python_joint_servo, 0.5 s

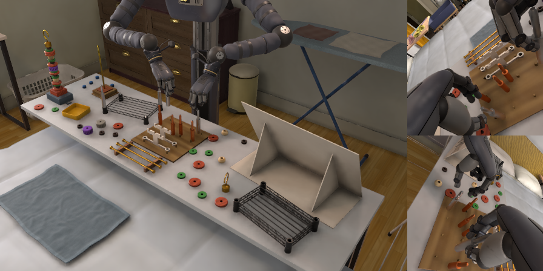R joints 47 21 -64 95 47 -62 7, 516 31 171, -1 0 -100, 58 82 0, 10, tips 15 33 124, 24 57 125, 7 59 125, -10 43 56, -22 42 51. L joints 44 48 -66 104 37 -54 39, 541 179 145, 0 -1 -100, -94 34 0, 28, tips 15 -25 124, 23 -68 126, 6 -68 125, -9 -40 66, -21 -39 59. Torso joints 816. Base. Camera 1906 650 982, -78 -26 -57, -31 95 0
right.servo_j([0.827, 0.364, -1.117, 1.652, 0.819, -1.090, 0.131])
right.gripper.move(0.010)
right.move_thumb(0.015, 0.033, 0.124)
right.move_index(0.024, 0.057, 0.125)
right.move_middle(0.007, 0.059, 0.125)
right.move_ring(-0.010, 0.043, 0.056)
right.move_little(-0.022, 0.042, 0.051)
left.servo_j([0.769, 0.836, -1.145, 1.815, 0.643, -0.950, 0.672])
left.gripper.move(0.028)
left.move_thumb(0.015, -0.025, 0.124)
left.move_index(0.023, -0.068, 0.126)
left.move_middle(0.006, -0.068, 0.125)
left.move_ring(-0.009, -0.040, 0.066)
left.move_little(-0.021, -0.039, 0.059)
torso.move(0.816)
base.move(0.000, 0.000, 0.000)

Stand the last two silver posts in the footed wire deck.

right.gripper.move(0.000)
right.move_thumb(0.016, 0.036, 0.123)
right.move_index(0.023, 0.055, 0.124)
right.move_middle(0.007, 0.057, 0.124)
right.move_ring(-0.010, 0.042, 0.059)
right.move_little(-0.021, 0.041, 0.053)
left.servo_j([0.727, 0.800, -1.178, 1.733, 0.577, -0.880, 0.691])
left.move_index(0.023, -0.068, 0.125)
left.move_little(-0.021, -0.039, 0.060)
